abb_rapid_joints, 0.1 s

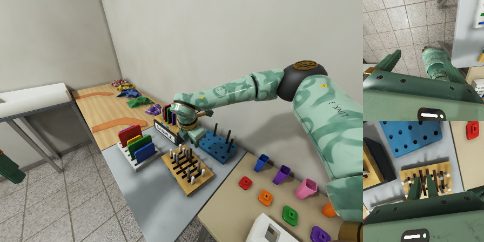R joints 121 36 -117 107 -121 102 -68, 502 -226 153, 7 -28 -96, -97 -24 -1, 18. L joints 135 60 -107 111 150 -119 90, 449 302 283, -1 0 -100, 0 -100 0, 110. Torso joints 260. Base. Head -22 35. Camera 181 -32 532, 76 -31 -58, -38 -93 0
T_ROB_R: MoveAbsJ [121.3,36.1,-117.4,106.8,-120.5,101.9,-68.2], vmax, fine, tool0;
T_ROB_R: g_MoveTo 17.7;
T_ROB_L: MoveAbsJ [134.7,60.1,-107.0,110.7,150.3,-119.0,89.6], vmax, fine, tool0;
T_ROB_L: g_MoveTo 110.0;
Set_torso [260.2];
Set_base [0.0,0.0,0.0];
Set_head [-22.3,35.2];

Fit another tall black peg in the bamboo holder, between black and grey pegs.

T_ROB_R: MoveAbsJ [124.4,43.6,-120.5,109.7,-121.8,100.9,-74.1], vmax, fine, tool0;
Set_head [-22.4,35.2];
